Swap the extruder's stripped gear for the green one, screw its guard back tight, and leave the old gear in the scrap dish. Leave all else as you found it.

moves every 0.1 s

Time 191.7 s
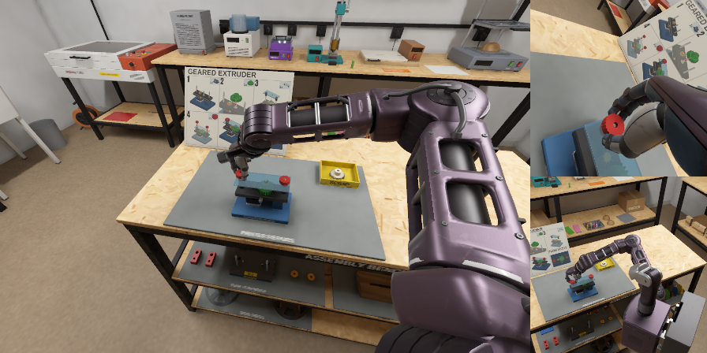C542 R485590353500600499461501592021t512522604i521555605m506555605r491536547l482535543e561535319 E476542

R499501498500555499500e448463501
R499500498500555499500t505519494e439458494
R499500498500555498500e434462488
R500500498500555498500e432470483
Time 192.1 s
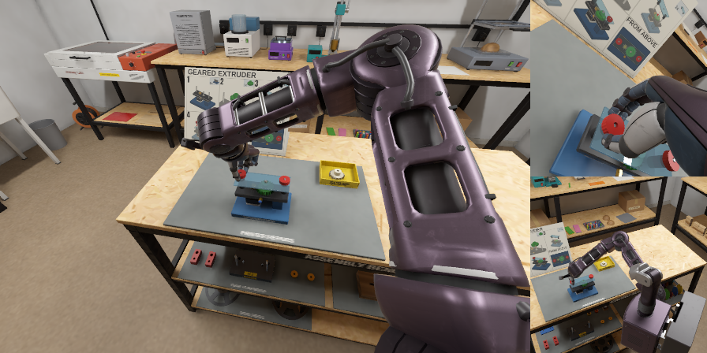C542 R485590353499600499542501591021t513522604i521555605m506555605r491536547l482535543e536519317 E476542

R499500498501548499500t502513497i498493498m499493498e444484485
R499500499501529499500t499503500i500498500m500499500
R499500499t499499500i500502500m500502500
R500500498499502500500t500497500i500504500m501504500
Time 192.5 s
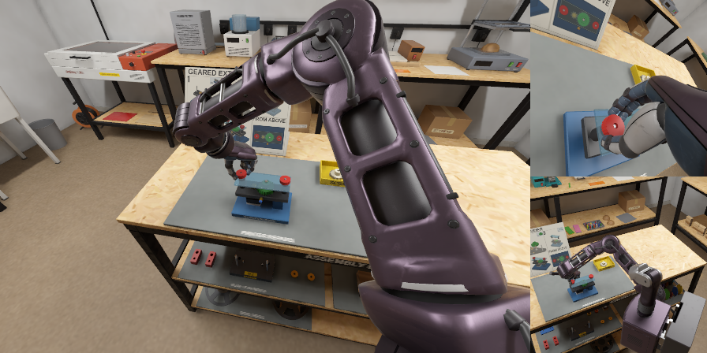C542 R486590354500600500578500563023t512520604i521555605m506556606r491536547l482535543e522515314 E476542

R499500498499494500500t500496500i500505500m500505500e501496498
R499500499500474500500
R499499499500456500500t500499500i500502500m500503500r500500501l500500501
R500498498500450500500i500502500m500501500r500499503l500499503e546500504
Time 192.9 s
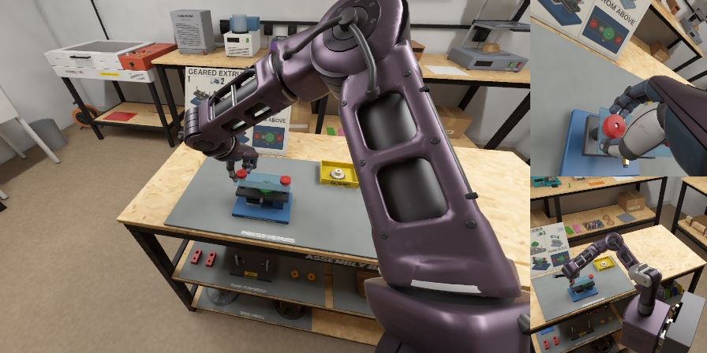C542 R486591354500600499550500586032t512516604i521560605m506561606r491536547l482535543e529512313 E476542

R500499497500449500500i499501500m499501500r500497504l501497504e559519511
R499499498500448500500i499501500r500498505l500499503e566537514
R500499500500448501500r500499503l501498503e562541509
R501499500500449501500
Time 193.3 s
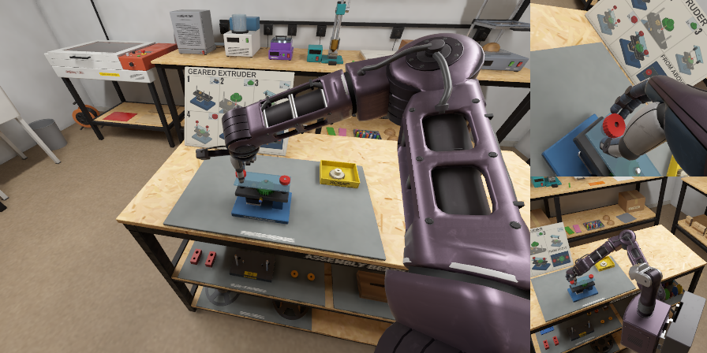C542 R485590353501600499476501597032t512517604i520561605m505562606r491534552l482533547e554524317 E476542

R500499499500451501500r500500502l501499502
R499499499500453501500
R499500500500456501500r500500502l500500501
R499499500500458501500r500500502l500500501e511527504
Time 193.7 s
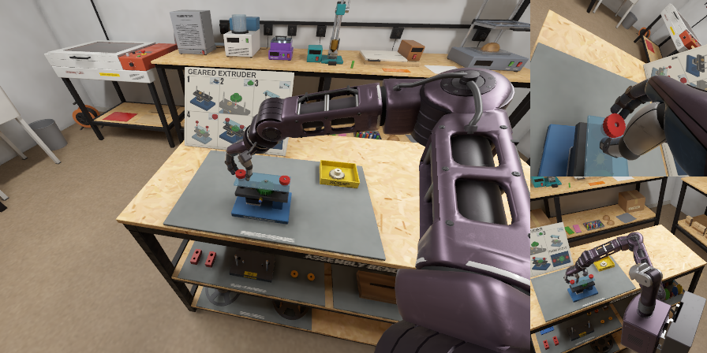C542 R485590353501600500418501558032t512517604i520561605m505562606r491534554l482532549e565532317 E476542

R499499500500458500500e506536507
R500500500500456500500l500501501
R500500499500452500500
R499500499500449501500e472514512
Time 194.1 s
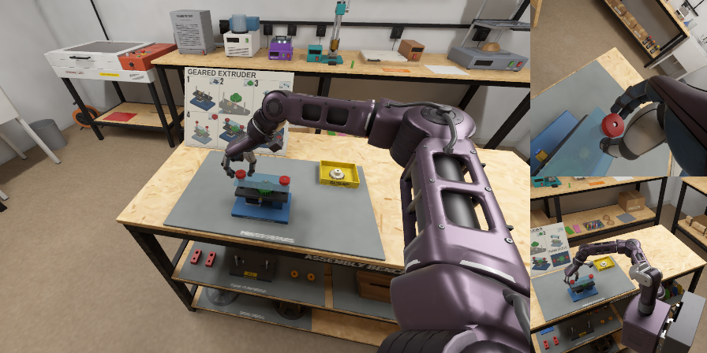C542 R485590353501600500400501495032t512517604i520561605m505562606r491534555l482533550e563545320 E476542

R499500499500448500500e462506512
R499499499500459500500t500505500i500496500m500494499e464499509
R499499498500478500500
Ri500496500m500495500
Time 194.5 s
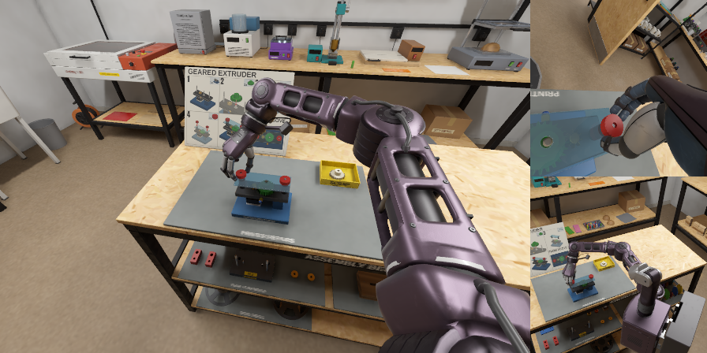C542 R486590353499600500419499441026t512520604i520559605m505558605r491534555l482533550e551546324 E476542

Rt500501500i500501500m500501500
Rt501508498i500498499m500498499r500500499l500500499
Rt502515496i499494498m500493497r500500497l501500498
Rt503520494i499491498m500491497
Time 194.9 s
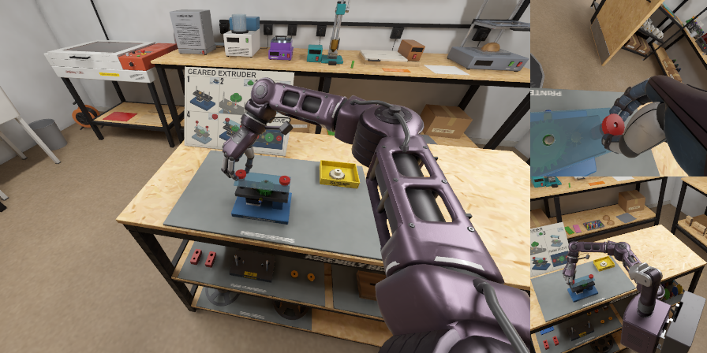C542 R485590353500600500420500440022t512522604i520557604m505557605r492534554l482533549e550546324 E476542

R499499499500510500500t503524492i499489498m500489496l501500498
R499499499501530500500t503524491i499489497r500500498l501500498
R500499499501545500500t503526490i498487496m499487495r500500498e537487488
R500499499500550500500t503527490r500500498l500500498
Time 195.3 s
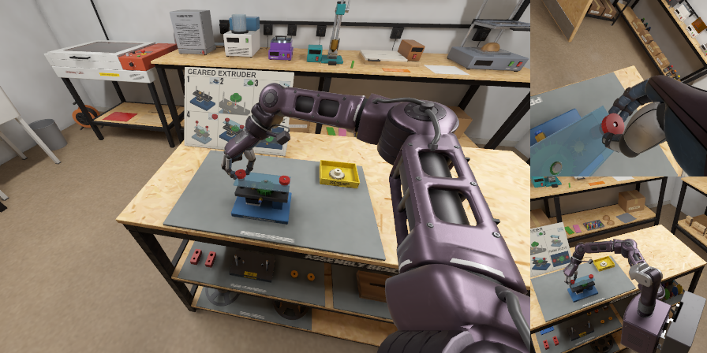C542 R485590353501600500401501485020t512523604i520556605m505556605r492533552l483533547e559543322 E476542

R499499499500549500500t503526490r500500498l500500498
R499499499500545501500t503525490r500500498e514474488
R499500499500542501500t503524491i498489497m500489496r500500498l500500498
R499500499500541500500t503522492m500490496r500501498l500501498e497478494
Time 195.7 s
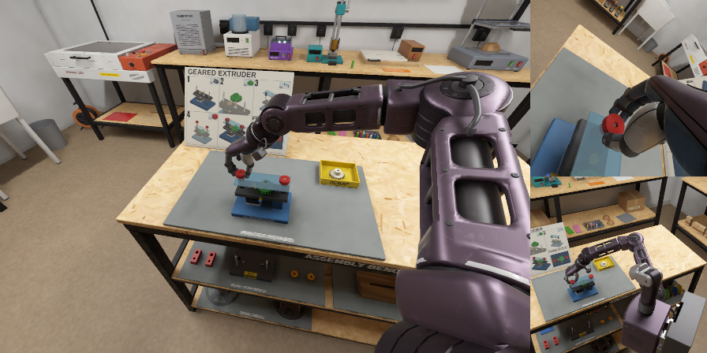C542 R485590353500600500413500550020t512523604i520556605m505556605r492533549l482533544e565532317 E476542

R499500499500541500500t502521493i499490497m500490497e495494500
R499500499500543500500t502520493
R499500500500548500500t503519494i499491498m500490497r500501499l500501499
R499500500500551499500t503517495
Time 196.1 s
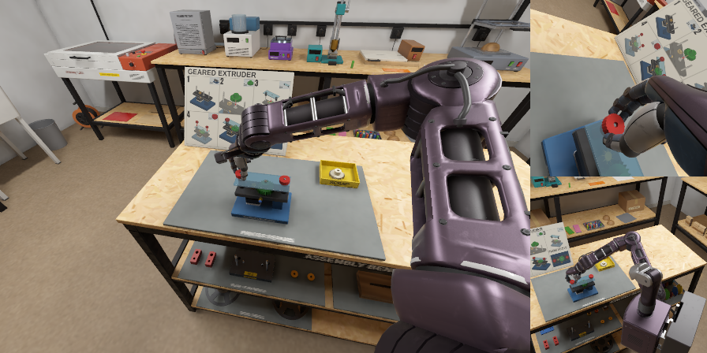C542 R485590353500600500463500593021t511523604i521556605m505556605r492535548l482534543e560528318 E476542

R499500500500552500500i498492498m500491497e460486505
R499500499500552500500t503515496i498493498m500492497r500501499e450475499
R500500499500552499500t503514496i499494498m500494497e440467491
R500500499499553498500t503513497i499495499m500494498e435468485
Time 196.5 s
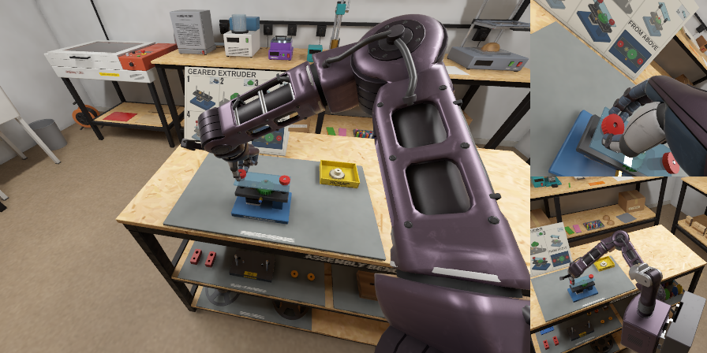C542 R485590353500600500539501592021t512522604i520556605m505556605r492536547l482535542e539518317 E476542

R500500499499552499500t502514496e438479484
R500500499500541500500t501508498i499497499m500497499e456493489
R500499499501522499500t500501500i500499500m500499500
R500500499500496499500t500498500i500502500m500501500
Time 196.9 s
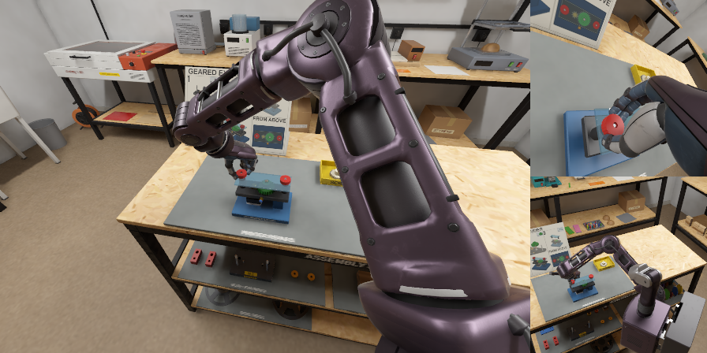C542 R486590353500600500576500565023t512521604i520556605m505557605r492536547l482535542e521513312 E476542

R500500499500471500500t500496500i500504500m500503500
R500500499500454500500t500496500i500504500m500504500
R500500498500449500500e552507509
R498499497500449501500r500500501e564526516
